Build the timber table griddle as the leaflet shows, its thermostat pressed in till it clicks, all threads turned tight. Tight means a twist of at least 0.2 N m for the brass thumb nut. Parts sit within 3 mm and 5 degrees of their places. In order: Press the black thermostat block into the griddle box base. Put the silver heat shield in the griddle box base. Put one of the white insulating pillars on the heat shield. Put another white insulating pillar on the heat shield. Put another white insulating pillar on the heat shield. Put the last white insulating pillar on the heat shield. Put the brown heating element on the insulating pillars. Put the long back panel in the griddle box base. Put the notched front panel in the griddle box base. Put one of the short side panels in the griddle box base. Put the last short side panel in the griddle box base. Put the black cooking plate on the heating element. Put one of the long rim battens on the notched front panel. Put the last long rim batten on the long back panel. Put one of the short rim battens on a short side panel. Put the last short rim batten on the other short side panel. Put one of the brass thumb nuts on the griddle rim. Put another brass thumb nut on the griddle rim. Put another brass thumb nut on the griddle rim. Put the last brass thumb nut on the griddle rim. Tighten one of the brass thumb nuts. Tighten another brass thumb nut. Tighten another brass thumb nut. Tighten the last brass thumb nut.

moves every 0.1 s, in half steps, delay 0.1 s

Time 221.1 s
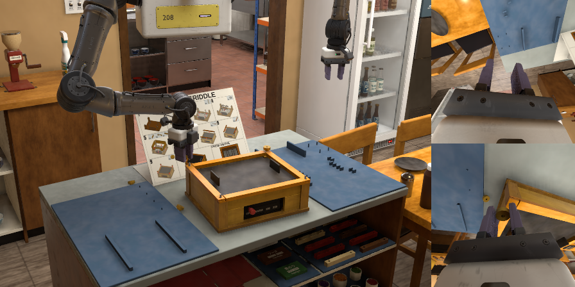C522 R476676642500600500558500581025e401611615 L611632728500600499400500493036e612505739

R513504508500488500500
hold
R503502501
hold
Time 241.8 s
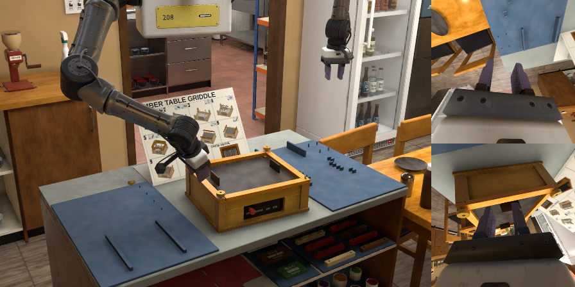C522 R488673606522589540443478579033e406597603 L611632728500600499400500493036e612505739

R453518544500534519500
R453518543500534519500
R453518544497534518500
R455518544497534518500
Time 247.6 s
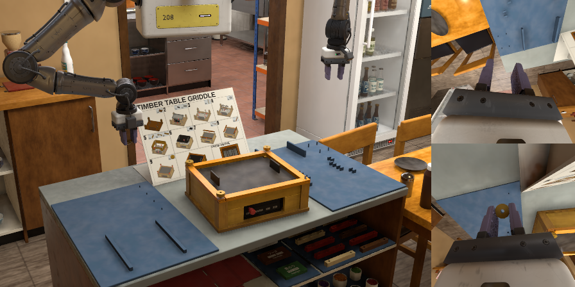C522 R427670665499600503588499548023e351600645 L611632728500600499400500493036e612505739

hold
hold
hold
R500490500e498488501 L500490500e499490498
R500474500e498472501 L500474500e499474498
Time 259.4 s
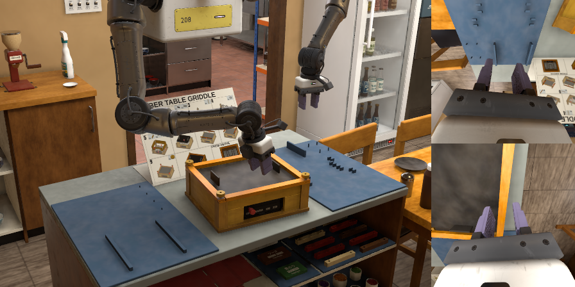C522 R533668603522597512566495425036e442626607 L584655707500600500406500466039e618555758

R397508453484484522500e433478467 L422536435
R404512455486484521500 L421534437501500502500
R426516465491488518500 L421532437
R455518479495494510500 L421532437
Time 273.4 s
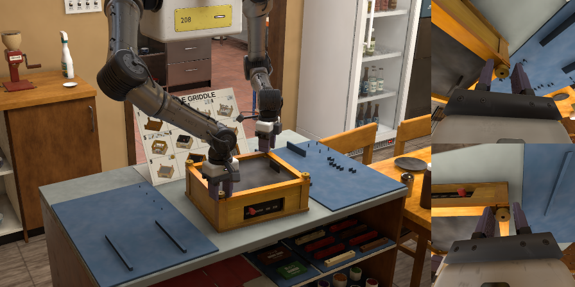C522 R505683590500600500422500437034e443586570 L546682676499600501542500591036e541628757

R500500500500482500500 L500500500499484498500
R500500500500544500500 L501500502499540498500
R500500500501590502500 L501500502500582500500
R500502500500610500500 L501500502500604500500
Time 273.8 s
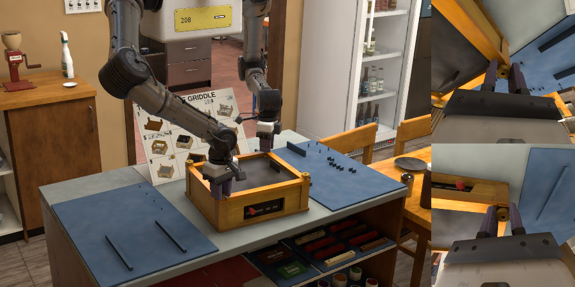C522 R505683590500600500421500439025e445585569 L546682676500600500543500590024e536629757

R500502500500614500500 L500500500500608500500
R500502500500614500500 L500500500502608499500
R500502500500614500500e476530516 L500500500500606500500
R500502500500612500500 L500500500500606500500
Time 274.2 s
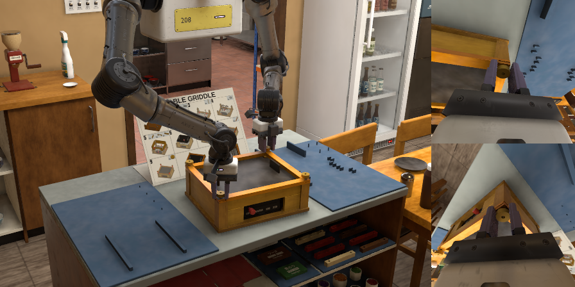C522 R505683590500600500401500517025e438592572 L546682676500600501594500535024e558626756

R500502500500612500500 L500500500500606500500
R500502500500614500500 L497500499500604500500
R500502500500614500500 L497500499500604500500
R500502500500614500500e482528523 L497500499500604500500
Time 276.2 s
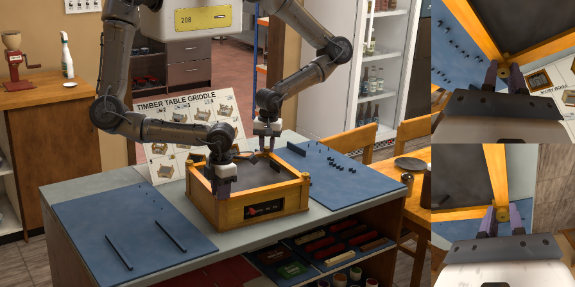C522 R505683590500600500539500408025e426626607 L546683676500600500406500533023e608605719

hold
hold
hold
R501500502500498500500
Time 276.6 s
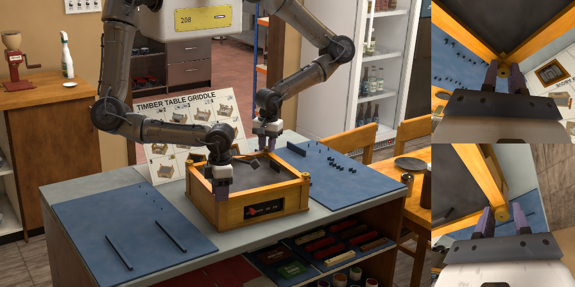C522 R505683590500600500520500402037e426628610 L546683676500600500413500549023e609603716

hold
hold
hold
hold
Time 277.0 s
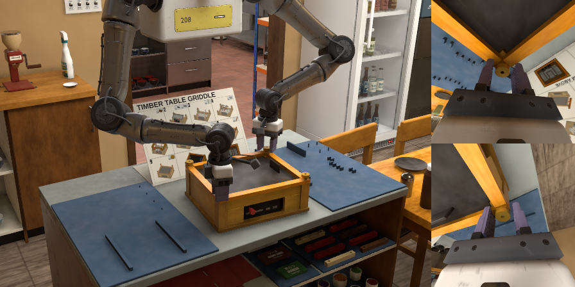C522 R505683590500600500521500402037e426628610 L546683676501600500413500549036e609604716

hold
R500500500500454500500 L500502500500456500500
R502500499500408500500 L500502500498414501500
R499500498500388500500e495468447 L498500501498396501500
R500500500500388500500 L500498500500396500500
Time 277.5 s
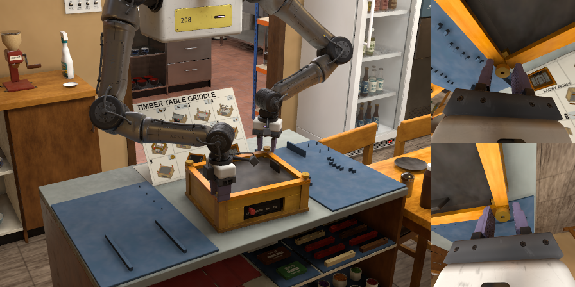C522 R505683590500600500551500414037e426625606 L546683676500600500402500520036e608605719

R500500500500386500500 L500500500500396500500
R500500500500386500500e502466455 L500500500499396498500
R500500500502386499500 L500500500499396498500
R499498498500388500500 L499500498500396500500
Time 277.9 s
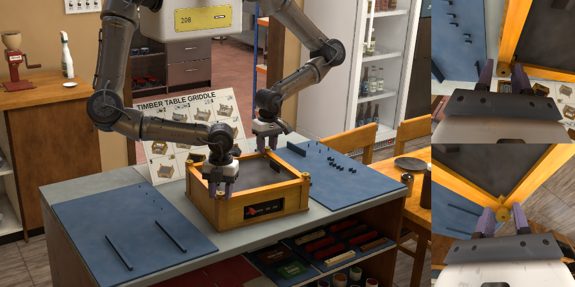C522 R505683590500600499598500480037e425618596 L546683676500600500415501447036e603609728

R500498500500388500500 L500502500500396500500e467520540
R501500502500388500500 L501500502500396500500
R500500500501386502500e516466463 L500500500500396500500
R502500499501388502500 L499500498499396498500
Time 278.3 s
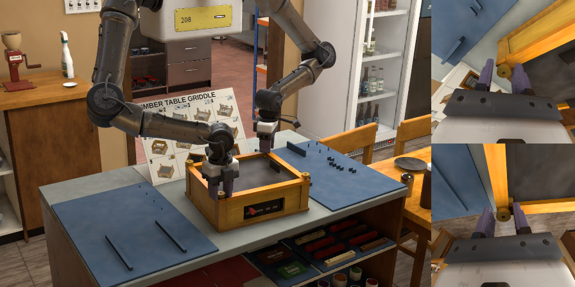C522 R505683590500600500581500559037e427612588 L546683676500600501476501403036e596613736

R502498499500388500500 L500500500499396498500
R498500501500388500500 L498500501500396500500
R501500502500386500500e518466471 L500500500500396500500
R502500499500388500500 L502500499499398498500
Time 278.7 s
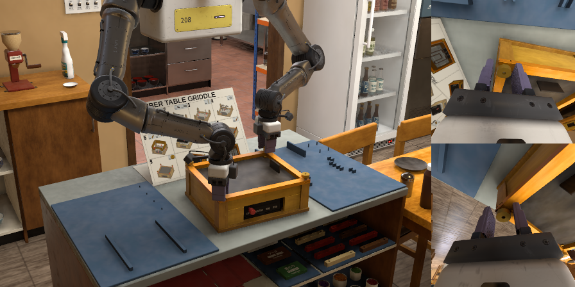C522 R505683590500600500511500599037e430605582 L546683676500600501551501414036e588617743

R500500500500388500500 L500500500499396498500
R498500501501386502500 L498500501500396500500
R500500500501386502500e524466476 L498500501500396500500e423522533
R502498499500386500500 L502500499499396498500
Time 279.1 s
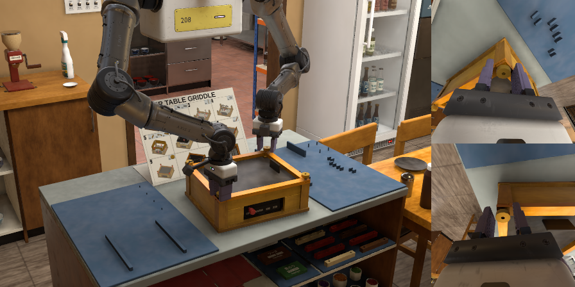C522 R504683590500600500435500576037e434598576 L546683676500600501596500473036e576622750

R500500500500388500500 L500502500499396498500
R498500501500388500500 L500500500500396500500
R500500500500388500500e530464482 L500500500500396500500
R502498499500386500464 L497500499499398498464
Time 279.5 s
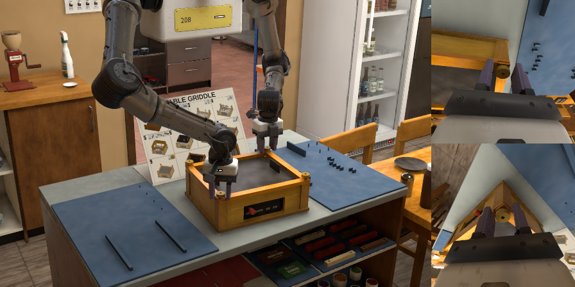C522 R505683590500600500400500503037e439592572 L546683676500600501588500547036e557626756

R502498499500386500500 L498500501499398498500
R500500500500394500500 L500500500500404500500
R500500500500434500500 L500500500500438500500
R500500500500484500500 L500500500501484497500
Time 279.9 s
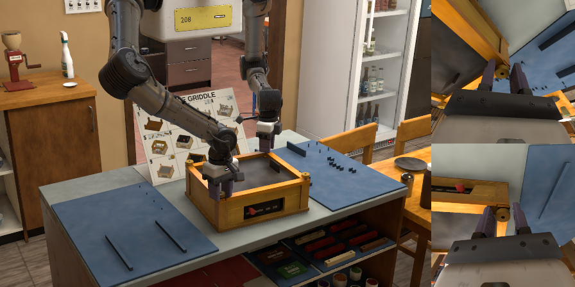C522 R505683590500600500430500429032e445585569 L546683676499600500533500595027e535628756

R500500500500542500500 L501500502499540498500
R500500500500588500500 L501500502500584500500
R500500500500610500500 L501500502500604500500
R500500500500614500500e475530512 L501500502500606500500
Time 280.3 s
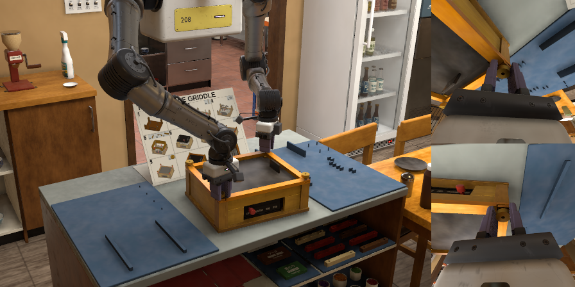C522 R505683590500600500416500445025e443587570 L546683676500600500550500587023e540628757

R500500500502614499500 L500500500500608500500
R500500500502612499500 L500500500502608499500
R500500500500612500500 L500500500502608499500
R500500500500614500500 L498500501502606499500
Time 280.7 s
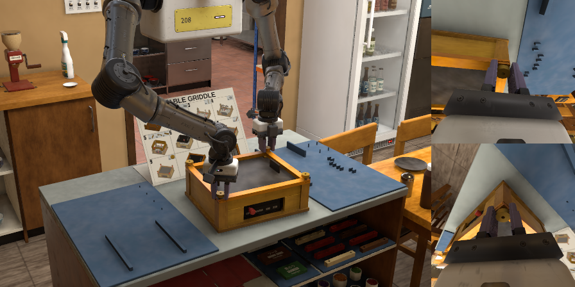C522 R505683590500600500403500525025e437593573 L546683676500600500596500528023e562625755

R500500500500614500500e481528519 L498500501500604500500
R500500500500612500500 L498500501500604500500
R500500500500612500500 L498500501503606501500
R500500500500614500500 L498500501502604499500
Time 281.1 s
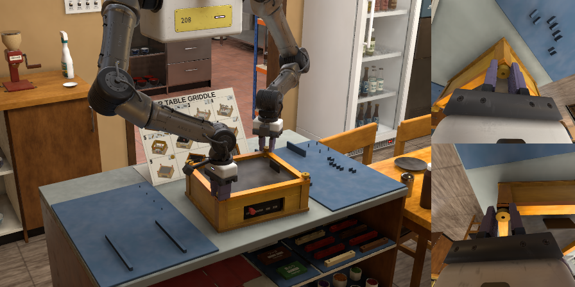C522 R505683590500600500453500588025e433600577 L546683676500600500588500453023e579621749

R499500498500614500500 L496500501500604500500
R499500498500614500500e485528526 L496500501501604502500
R499500498499612498500 L496500501501604502500
R499500498499614498500 L496500501501604502500
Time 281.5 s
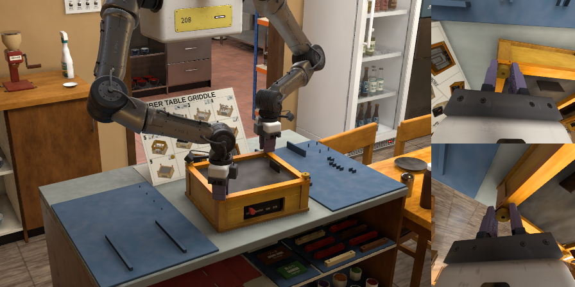C522 R505683590499600500534500594025e429607583 L546683676501600500531500405023e590616741

R499500498500614500500 L496500501503604501500
R499500498500612500500e491528530 L497500503503604501500
R499500498500612500500 L497500503503604501500
R499502498500612500500 L497502503503604501500
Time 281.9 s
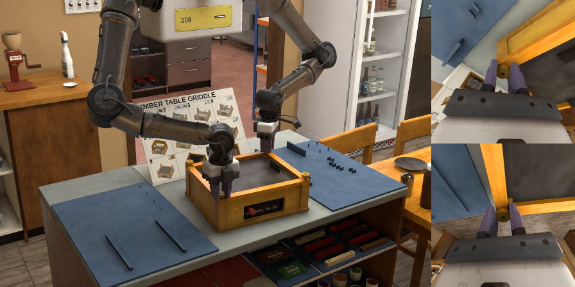C522 R505683590500600500592500538025e426613590 L546683676501600500456500410023e598612733

R499502498500614500500 L497502503503604501500
R499502498500614500500e496530539 L497502505502604499500
R499502498500614500500 L497502505502604499500
R497502499500614500500 L497502505502606499500
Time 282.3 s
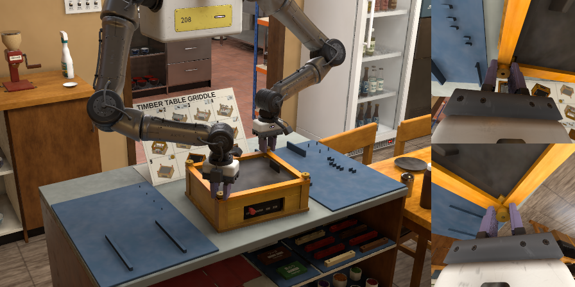C522 R505683590500600500591500458025e425620598 L546683675500600499406500466023e604608726

R497502499500612500500e503530547 L497502505502604499500
R497502499500604500511 L497502505502596499513
R497502499500566500500 L499502504502560499500
hold
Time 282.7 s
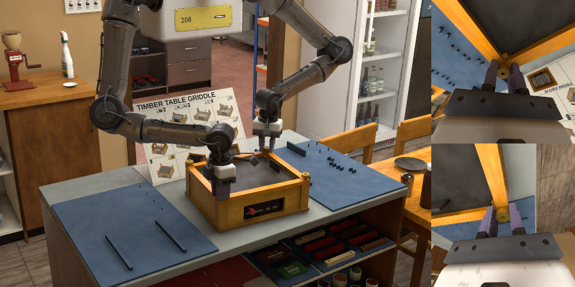C522 R505683590500600500532500405025e426627608 L546683675500600499408500539023e609604717

hold
hold
R501500502
hold
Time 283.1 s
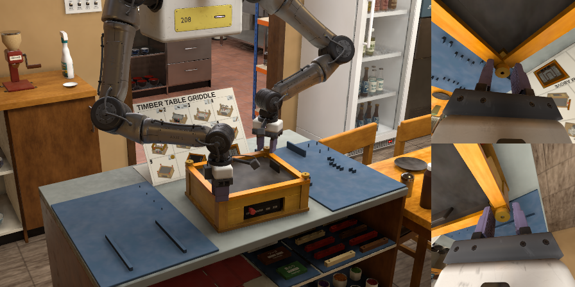C522 R505683590500600500522500402036e426628610 L546683676500600500412500547036e609604716

hold
hold
R500500500500452500500 L500498500500454500500
R500500500500406500500e495472453 L500498500500408500500
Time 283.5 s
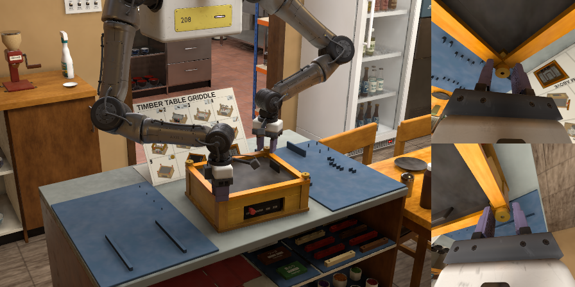C522 R505683590500600500525500403036e426627610 L546683676500600500410500544036e609604716

R499500498498388501500 L498500501500388500500
R500500500500388500500 L500502500500386500500
R503500501500388500500e501468451 L500500500499386498500
R500498500500386500500 L500500500499386498500
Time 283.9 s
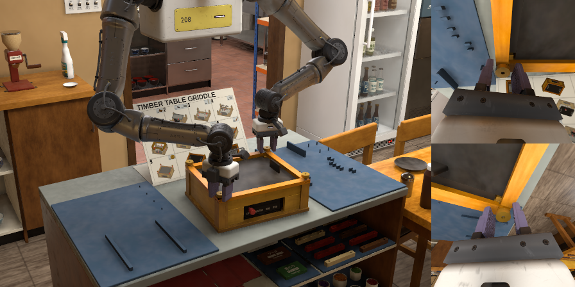C522 R505683590500600500588500452036e425622601 L546683676500600501406500465036e605608724

R499498498500386500500 L499500498500388500500
R500500500502388499500 L500500500500388500500
R503500501500388500500e511466461 L501500502499388498500
R500500500500388500500 L500500500499386498500
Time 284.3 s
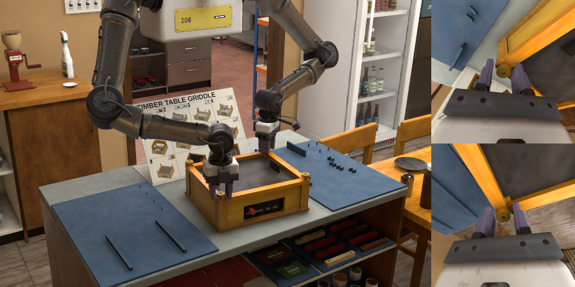C522 R505683590500600500595500532036e426615592 L546683676500600501462501407036e599612733

R499500498501386502500 L499500498500386500500
R500500500501386502500 L500500500500388500500
R501498502500388500500e515466470 L501500502499388498500e446522542
R500500500500388500500 L498500501499388498500
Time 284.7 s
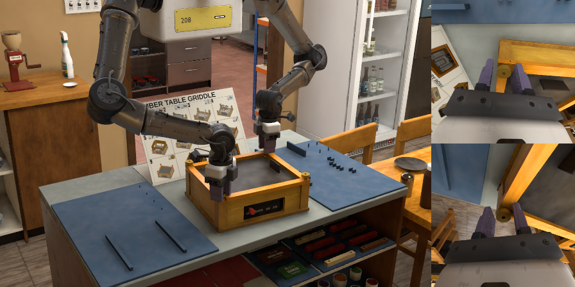C522 R505683590500600500539500592036e429608584 L546683676500600501543501410036e591616741

R499500498500386500500 L498502501499388498500
R500500500500386500464 L502502499499388498464
R501498502500388500500 L500500500500388500500
R500500500500396500500e522468476 L497500499500394500500
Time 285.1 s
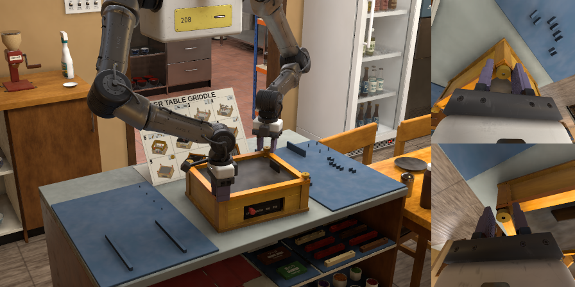C522 R505683590500600500459500591036e432601579 L546683676500600501596500471035e578621749

R502500499500434500500 L500500500499434498500
R500500500500482500500 L498500501500482500500
R500498500500542500500 L498500501500542500500
R500500500500588500500 L498500501500590500500
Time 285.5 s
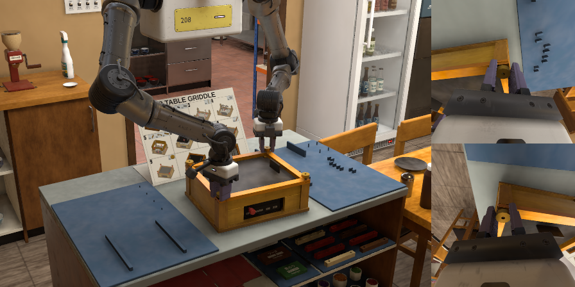C522 R505683590500600500430500572025e435597576 L546683676500600501600500506025e568624753

R500500500500610500500 L498500501500612500500
R500500500502614499500e484530522 L498500501500614500500
R500500500502614499500 L498500501500614500500
R500500500500612500500 L498500501501614502500
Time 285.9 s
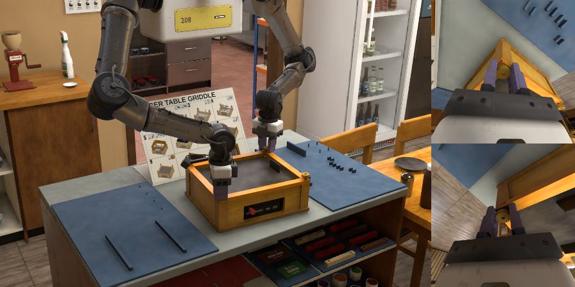C522 R505683590500600500502500600025e431603580 L546683676501600500575500433025e582620747

R499500498500614500500 L496500501501614502500
R499500498500614500500 L496500501501612502500
R499500498500612500500e488528529 L496500501502612499500
R499500498500612500500 L496500501502614499500
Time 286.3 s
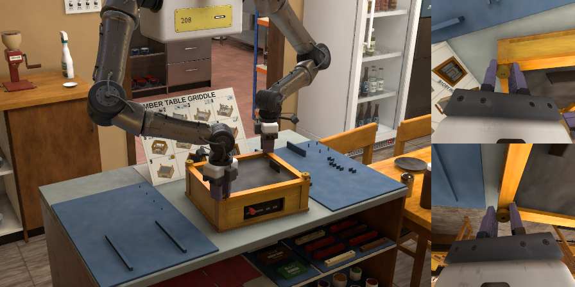C522 R505683590500600500575500566025e428610586 L546683676501600500501500400025e593615739

R499500498500614500500 L497500503503614501500
R499500498500614500500 L497500503503614501500
R499500498500614500500e493528536 L497500503503612501500
R499500498500614500500 L497500503503612501500
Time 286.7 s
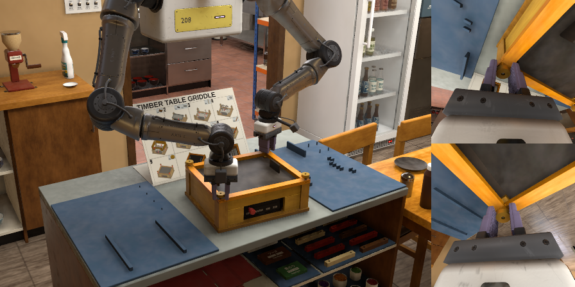C522 R505683590500600500599500489025e426617594 L546683675501600499427500432025e601611730

R499500498498612501500 L497500503503614501500
R498500501498612501500 L497500505502614499500
R500500500499612498500e502530546 L497500505502612499500
R500500500499606498513 L497500505502606499511
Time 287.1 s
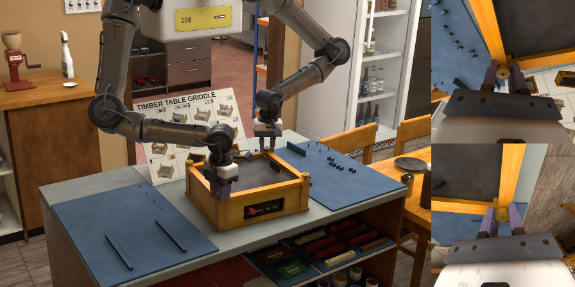C522 R505683590499600500559500419024e425624603 L546683675500600500400500508025e607606721

R500500500500566500500 L499500504502566499500
hold
L500500500500500500500
hold
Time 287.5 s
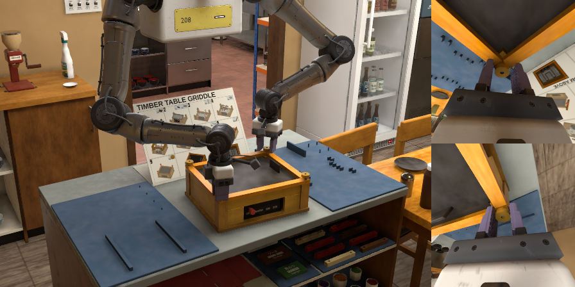C522 R505683590500600500523500403031e426627609 L546683676500600500411500546036e609604716

hold
hold
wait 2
R500500500500454500500 L500500500500464500500
R500500500499406498500e494472454 L500500500500428500500
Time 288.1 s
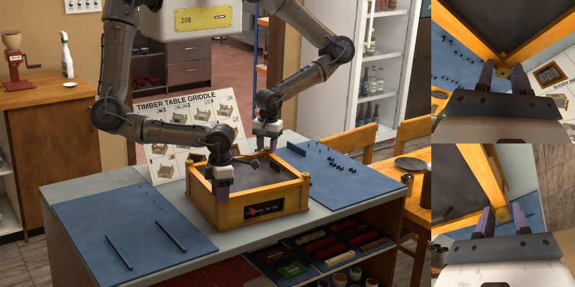C522 R505683590500600500524501403037e426627609 L546683676500600500411500545036e609604716

R499500498499388498500 L498500501500414500500
R499500498500388500500 L499500498500414500500
R501500502500386500500e502466453 L500500500500412500500
R500500500500386500500 L500500500499412498500
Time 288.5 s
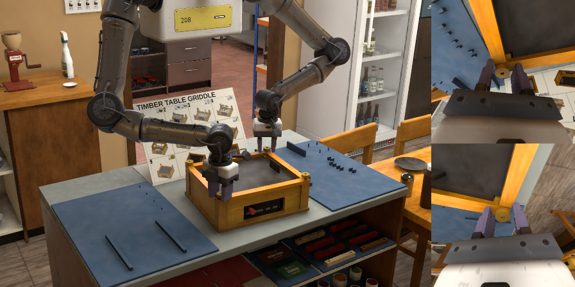C522 R505684590500600500583500444037e425621600 L546683676500600500401500490036e606607722

R499500498500388500500 L500500500499412498500
R500500500500388500500 L500500500500412500500
R501498502500388500500e511466461 L501500502500412500500e474518538
R500498500500386500500 L500500500500412500500
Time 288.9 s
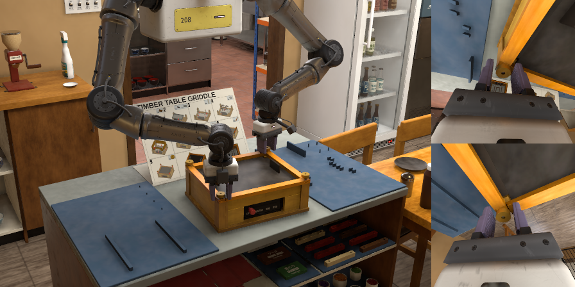C522 R505684590500600500597500524037e426615591 L546683676500600500427500431036e602610729

R499500498500388500500 L498500501499414498500
R501500502501388502500 L500500500499414498500
R500500500501388502500e517466469 L500500500500412500500
R502500499500386500500 L499500498500412500500
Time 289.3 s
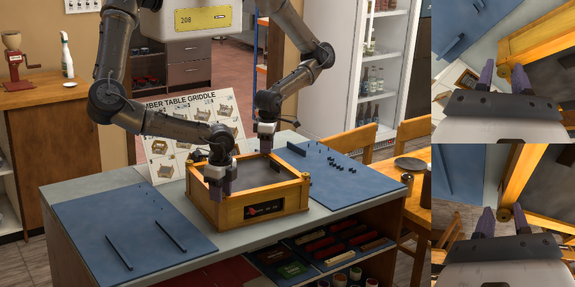C522 R505684590500600500548500588037e429608584 L546683676500600501483501401036e596614736

R501498497500386500500 L500500500499414498500
R501500502500388500464 L500500500499414498464
R501500502500388500500e521466474 L500500500500412500500
R500500500500394500500 L500500500500418500500
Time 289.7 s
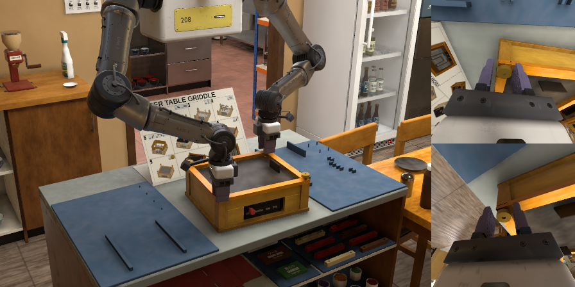C522 R505684590500600500467500594037e432601579 L546683676500600501546500411036e589617742

R499500498500432500500 L500500500500448500500
R500500500500482500500 L499500503500488500500
R500500500500544500500 L498500501500540500500
R500500500500590500500 L498500501500580500500
